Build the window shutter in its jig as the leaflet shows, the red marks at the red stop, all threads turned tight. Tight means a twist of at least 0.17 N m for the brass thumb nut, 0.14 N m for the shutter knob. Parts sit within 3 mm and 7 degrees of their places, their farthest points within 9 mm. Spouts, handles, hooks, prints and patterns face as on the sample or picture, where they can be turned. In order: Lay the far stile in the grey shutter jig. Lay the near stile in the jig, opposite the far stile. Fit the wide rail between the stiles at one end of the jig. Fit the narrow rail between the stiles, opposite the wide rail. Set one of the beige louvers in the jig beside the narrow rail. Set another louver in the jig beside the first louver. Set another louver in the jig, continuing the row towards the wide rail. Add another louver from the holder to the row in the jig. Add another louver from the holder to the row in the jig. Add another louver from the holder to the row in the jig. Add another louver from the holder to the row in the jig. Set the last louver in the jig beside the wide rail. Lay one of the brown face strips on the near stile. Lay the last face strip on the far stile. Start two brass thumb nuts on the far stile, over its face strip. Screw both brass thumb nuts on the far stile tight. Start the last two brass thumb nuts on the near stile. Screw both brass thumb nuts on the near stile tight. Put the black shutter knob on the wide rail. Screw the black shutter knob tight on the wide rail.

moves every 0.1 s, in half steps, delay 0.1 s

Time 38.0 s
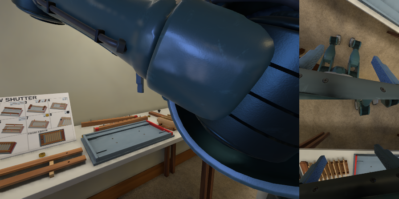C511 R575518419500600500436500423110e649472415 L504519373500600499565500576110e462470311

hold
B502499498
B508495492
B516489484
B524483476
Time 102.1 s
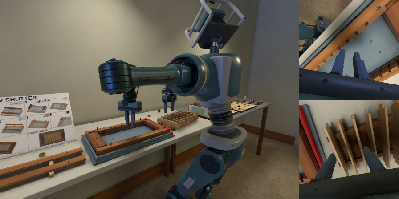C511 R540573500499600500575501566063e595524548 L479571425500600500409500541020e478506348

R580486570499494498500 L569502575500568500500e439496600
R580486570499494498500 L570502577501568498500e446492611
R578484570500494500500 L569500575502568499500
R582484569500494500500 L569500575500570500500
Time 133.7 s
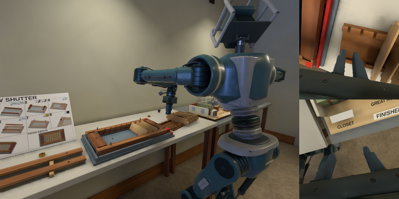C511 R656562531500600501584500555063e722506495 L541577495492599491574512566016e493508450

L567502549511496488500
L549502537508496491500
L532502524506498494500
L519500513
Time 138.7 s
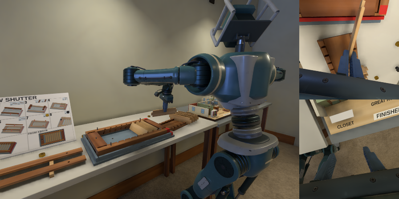C511 R656562531500600501584500555063e722505495 L526570486492597521454478586005e479507419

L445498464509434508500
L445498463509434508500
L447500462507436508500
L448500461507436508500
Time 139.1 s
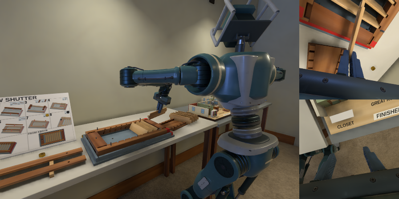C511 R656562531500600501584500555063e722505495 L516570479479596520424471558005e478508412

L447498462505436511500e499498482
L446498460504436511500e496496480
L447500458504436511500e500498485
L449500457502436512500
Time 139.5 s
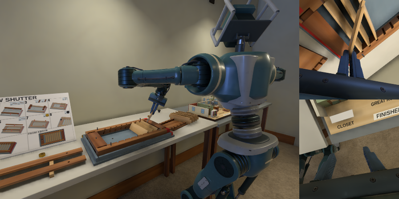C511 R656562531500600501584500555063e722506495 L505569471464593510409463517005e477508407

L449498457499436511500
L449500457499436511500
L452502460497442511500
L457508463497448509500
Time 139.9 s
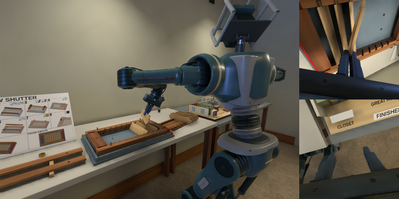C511 R656562531500600501584500555063e722505495 L494569462456589492414455474005e477509404

L461518468498462507500
L465534473499478504500
L471540480499488502500
L482532489
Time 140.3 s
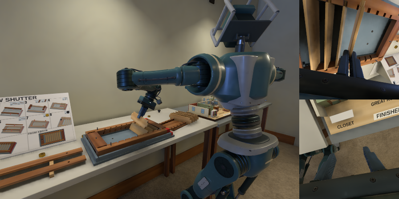C511 R656562531500600501584500555063e722506495 L484575454456586476428450451005e477511400

L490520495
hold
hold
hold
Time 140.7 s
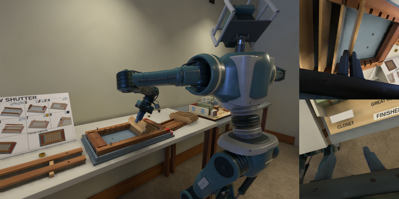C511 R656562531500600501584500555063e722505495 L482578453456586476429450450005e477512400

hold
L495508497
L490520495
L487528491
L487528491501502502500
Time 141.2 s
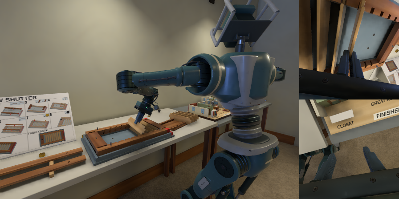C511 R656562531500600501584500555063e722506495 L481581452456586476429450450005e477512399

L487528491
L489526491
L493518492
hold
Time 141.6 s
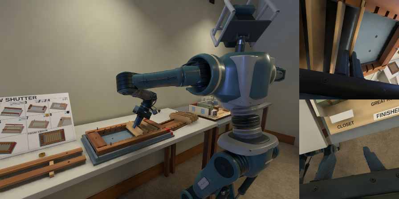C511 R656562531500600501584500555063e722506495 L479586450455586476429449451005e477513397

L501504496497498497500
L499506496494496495500
L498508499494494495500
L496508499494496495500
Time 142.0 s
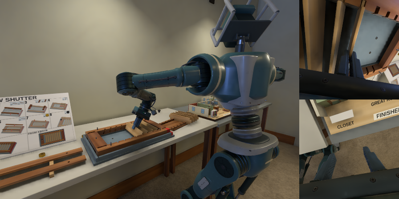C511 R656562531500600501584500555063e722506495 L478588450457586474429450451005e477514398

L496508499
L494508500498498499500
Le499496504
hold
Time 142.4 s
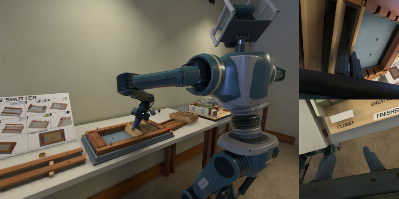C511 R656562531500600501584500555063e722505495 L477589450459586470429450451005e477514399

hold
hold
L500502500500500500511
hold
hold
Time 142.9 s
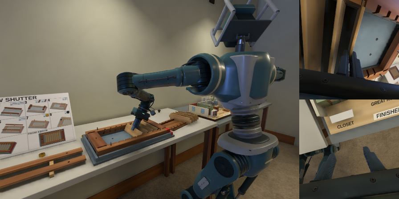C511 R656562531500600501584500555063e722505495 L477589450459586470429449451006e477514400

hold
L502492501
L508480506
L516466512500502500500
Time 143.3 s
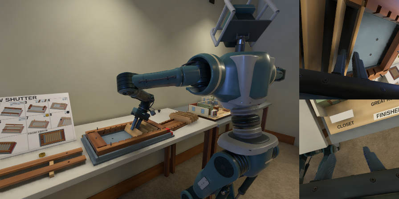C511 R656562531500600501584500555063e722505495 L477589450459586470429449451016e477514400

L525454520500504500500
L534458523501514498500
L544472526503530495500
L553486530504546493500
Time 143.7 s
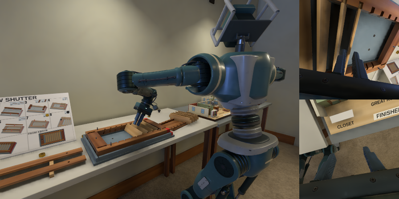C511 R656562531500600501584500555063e722505495 L482581453458587473427450454016e477512401

L561494534503556491500
L563498535503562489500e501492516
L566500536501564489500
L564500539501564489500
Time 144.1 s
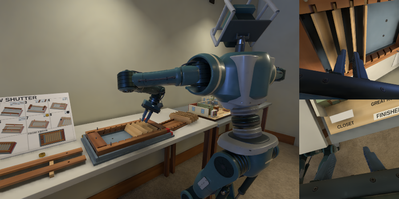C511 R656562531500600501584500555063e722505495 L495579460457590491411456485016e477511404

L565500541498564488500
L567500540498564488500
L567500540496564489500
L565500543495564489500
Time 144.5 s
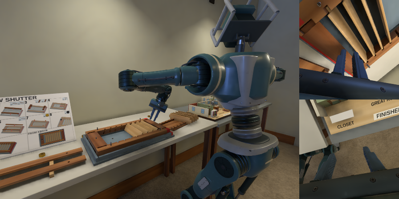C511 R656562531500600501584500555063e722506495 L508579469465593510411464528016e477511409

L563498543495564489500
L563498543493566490500
L563500543493564492500e510494547
L564500545491564492500e512492553
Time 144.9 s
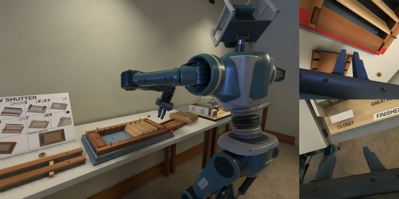C511 R656562531500600501584500555063e722506495 L522578478480596519431472567016e479511417

L562498544489564493500e518492557
L560498545490566495500e520490559
L560500546491566497500e526496563
L556498548489564497500e528496563
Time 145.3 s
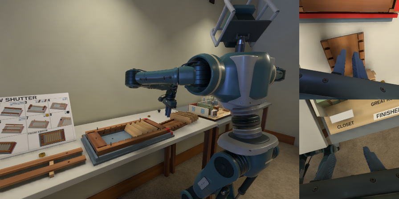C511 R656562531500600501584500555063e722505495 L535578487494598518469481593016e482510429

L556498548489566499500
L555498550490566501500
L555500550488566502500
L551498549489564504500
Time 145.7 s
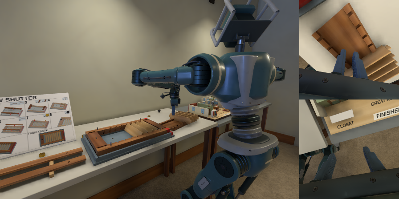C511 R656562531500600501584500555063e722505495 L547578498502599511516489598016e489509444

L549498550491562505500
L543498545493556504500
L537498539495548504500
L526498530497534503500
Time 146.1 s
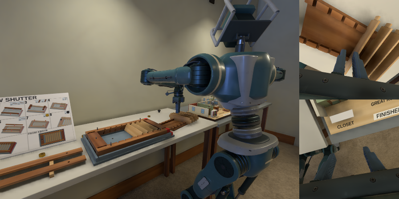C511 R656562531500600501584500555063e722505495 L557578508502600502557497582016e501509457

L517498522497524503500
L510500512499514502500
hold
hold
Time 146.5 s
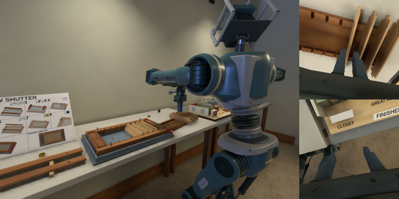C511 R656562531500600501584500555063e722505495 L562578513500600499572500570016e507509463

hold
L500510500500500500504
L500522500
L500534500
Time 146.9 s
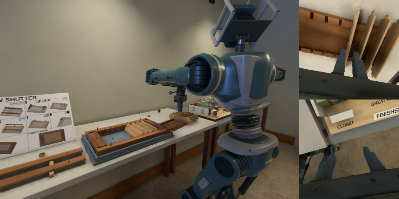C511 R656562531500600501584500555063e722505495 L562578513500600500572500569016e507509463

L500538500
L501538502
L500532500
L500526500
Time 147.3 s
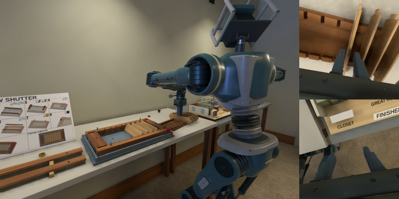C511 R656562531500600501584500555063e722505495 L562587513500600500572500569020e508514463

L498520501
L500512500
L500504500
hold
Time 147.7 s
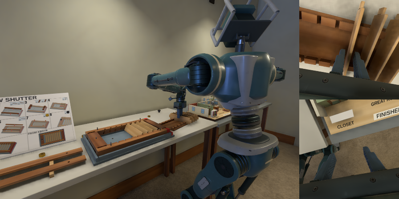C511 R656562531500600501584500555063e722505495 L562590513500600500572500569020e508515463

hold
L500500500500500500480
hold
hold
hold
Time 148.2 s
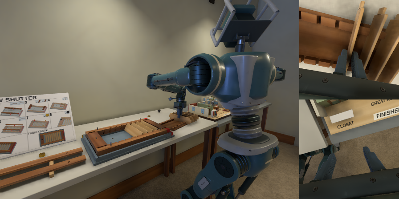C511 R656562531500600501584500555063e722505495 L562590513500600500572500569008e508515463

hold
hold
L500492500
L500480500
L498460499500498500500
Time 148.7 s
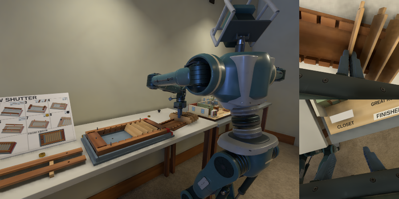C511 R656562531500600501584500555063e722505495 L562590513500600500572500569005e508515463

L495440497500496500500
L487428491501488498500
L475428480503472495500
L462442470505456494500
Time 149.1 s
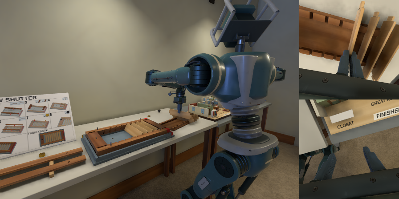C511 R656562531500600501584500555063e722505495 L561578512501600500569499572005e505509462

L451464463506444494500
L443486459509440495500e441488437
L442496459509438495500e446490433
L441500457509436495500
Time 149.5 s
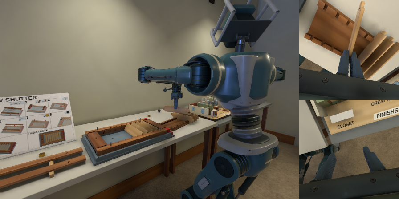C511 R656562531500600501584500555063e722505495 L551570505503600507538493592005e494505450

L439500458510436497500
L439500458510434499500
L439500458511436501500
L439500458511436503500
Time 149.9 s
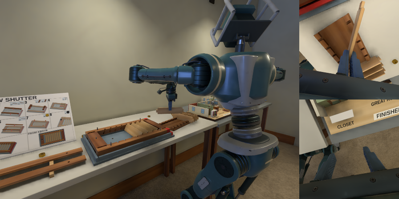C511 R656562531500600501584500555063e722505495 L538570496501599515491485598005e484505435

L437500457511436503500
L437500457509436503500
L437500457510436505500
L436500455508436506500
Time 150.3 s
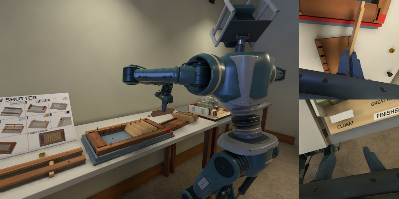C511 R656562531500600501584500555063e722505495 L525570487490597521449477583005e479506421

L436500455509436508500e491496450
L436500455507436508500
L437498452505436509500
L437500450505436509500
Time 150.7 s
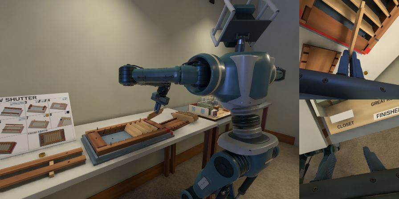C511 R656561531500600501584500555063e722505495 L511570477475595519419469549005e477506409

L437498450504436511500
L437498450502438512500
L439500450502438512500
L439500450502436512500
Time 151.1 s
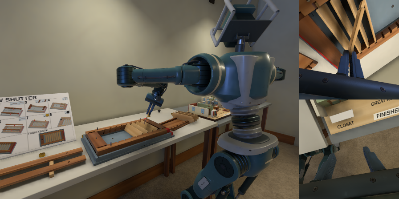C511 R656562531500600501584500555063e722505495 L496569465460592504408460501005e477507400

L441498449499436511500
L443502450497440511500
L446508452497446509500
L452520460496460507500
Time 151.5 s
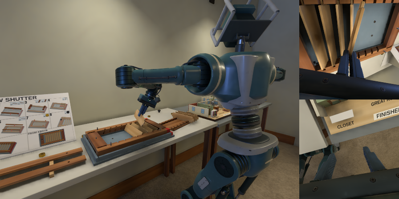C511 R656562531500600501584500555063e722505495 L485569455456589486418454466005e477507396

L459534469497476505500e500498485
L469540480499490502500e501498489
L480530489e501504491
L492518494
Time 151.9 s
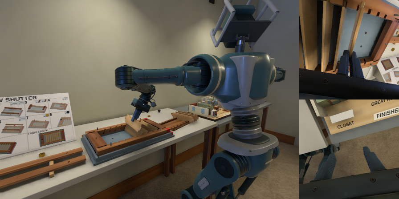C511 R656562531500600501584500555063e722506495 L476576449456586476429450451005e477508393

hold
L500502500
hold
hold
L495510497
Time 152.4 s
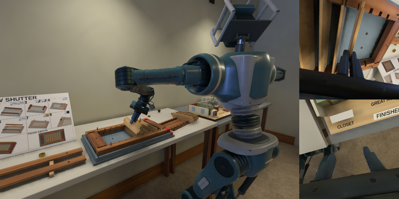C511 R656562531500600501584500555063e722505495 L475578448456586476429450451005e477508392

L490520495
L487526491
L487528491502500501500
L486528490
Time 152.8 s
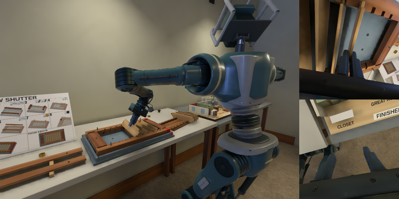C511 R656562531500600501584500555063e722505495 L473582446456586476429450451005e478509392

L487526491
L494516494
L500506494
L501504496498498499500
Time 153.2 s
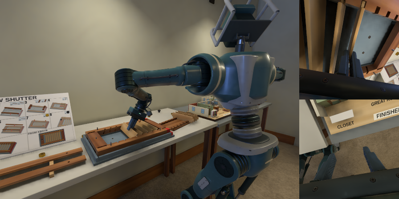C511 R656562531500600501584500555063e722505495 L471587445456586476429450450005e478510390

L498506499494496495500
L496508499492496494500
L496508499493496496500
L496508499
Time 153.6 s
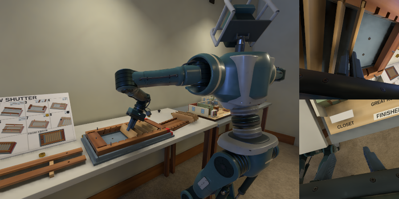C511 R656562531500600501584500555063e722505495 L471588444459587471429450451005e478511393

L496506499
L496504501
L498502501
L498502501500500500500
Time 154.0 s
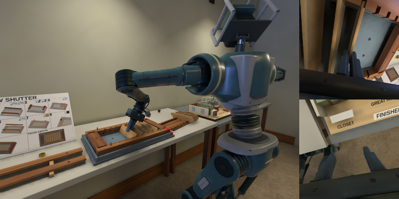C511 R656562531500600501584500555063e722505495 L470589444459586470429450451005e478511393

hold
L500502500500500500511
hold
hold
hold
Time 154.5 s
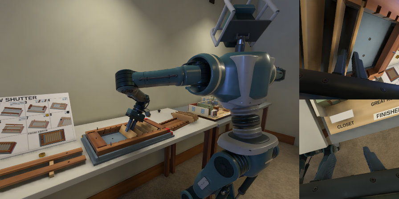C511 R656562531500600501584500555063e722505495 L470589444459586470429450451016e478511393

L500496500
L506486505
L513474509
L522462516500504500500
